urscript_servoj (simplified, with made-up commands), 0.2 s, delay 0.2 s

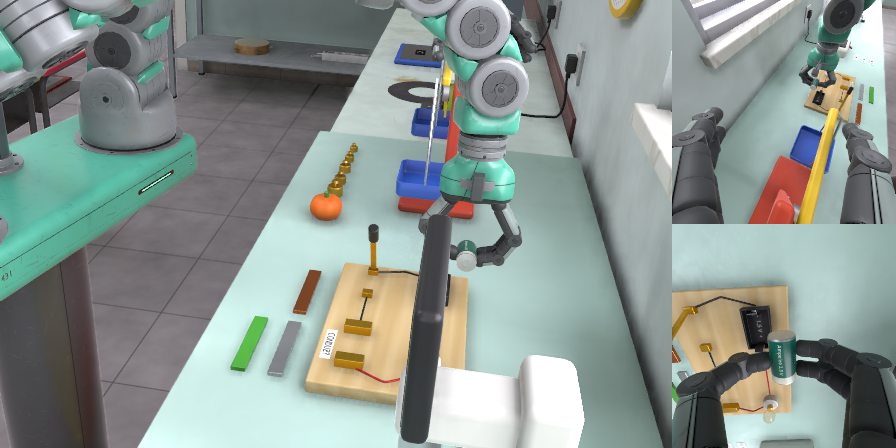R joints -4 18 -15 11 12 26 14, 695 52 80, 2 -8 -100, 98 21 1, 20, tips 0 -20 128, 12 17 130, -12 17 130. L joints 13 7 27 20 7 23 -6, 623 356 283, 48 -66 -58, -82 -58 -2, 126, tips 0 75 145, 12 -74 147, -12 -74 147. Camera 843 -834 574, -32 83 -45, 93 38 5
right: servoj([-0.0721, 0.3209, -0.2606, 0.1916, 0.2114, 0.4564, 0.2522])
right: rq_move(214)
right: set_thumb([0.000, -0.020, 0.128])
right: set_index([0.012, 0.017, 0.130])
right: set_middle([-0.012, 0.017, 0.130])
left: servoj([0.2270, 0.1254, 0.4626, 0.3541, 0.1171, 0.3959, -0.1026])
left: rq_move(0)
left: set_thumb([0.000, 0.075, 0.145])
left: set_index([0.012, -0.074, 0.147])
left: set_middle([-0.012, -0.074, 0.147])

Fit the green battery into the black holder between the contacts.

right: servoj([-0.1076, 0.2895, -0.2817, 0.2379, 0.2448, 0.4305, 0.2619])
right: rq_move(243)
right: set_thumb([0.000, -0.010, 0.123])
right: set_index([0.012, 0.009, 0.126])
right: set_middle([-0.012, 0.009, 0.126])
left: servoj([0.2278, 0.1250, 0.4627, 0.3547, 0.1168, 0.3950, -0.1026])
